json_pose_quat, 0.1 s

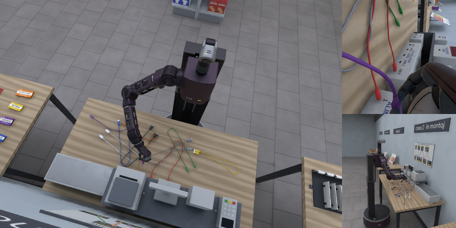R 487 -217 900, 73 -3 -69, 4 100 0, 4, tips 14 26 91, 16 46 92, 5 39 52, -8 36 46, -19 36 42. Base. Camera 739 -66 2210, -43 -4 -90, -22 97 6
{"arm": {"position": [0.487, -0.217, 0.900], "rotation": [0.395, 0.020, 0.918, -0.007], "gripper": 0.004, "thumb": [0.014, 0.026, 0.091], "index": [0.016, 0.046, 0.092], "middle": [0.005, 0.039, 0.052], "ring": [-0.008, 0.036, 0.046], "little": [-0.019, 0.036, 0.042]}, "base": [0.000, 0.000, 0.000]}

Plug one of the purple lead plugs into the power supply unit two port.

{"arm": {"position": [0.519, -0.208, 0.868], "rotation": [0.393, 0.018, 0.919, -0.005], "gripper": 0.000, "thumb": [0.016, 0.040, 0.084], "index": [0.018, 0.033, 0.083], "middle": [0.005, 0.038, 0.053], "ring": [-0.009, 0.036, 0.047], "little": [-0.019, 0.035, 0.043]}}
